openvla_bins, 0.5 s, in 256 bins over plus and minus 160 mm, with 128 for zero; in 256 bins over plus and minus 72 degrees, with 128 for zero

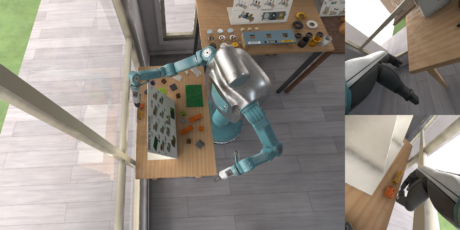R -248 -89 1413, 1 33 94, -11 94 -33, 0, tips 18 38 106, 19 56 108, 6 43 74. L 323 385 1239, 2 37 93, 89 -44 15, 96, tips 15 12 123, 21 -106 124, 4 -106 125. Base. Camera 1332, -2 -37 -93

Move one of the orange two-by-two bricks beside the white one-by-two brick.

133 142 151 124 128 126 28 128 125 127 128 131 128 129 128 128 128 128 128 128 128 128 255 128 128 128 128 128 128 128 128 128 128 128 128
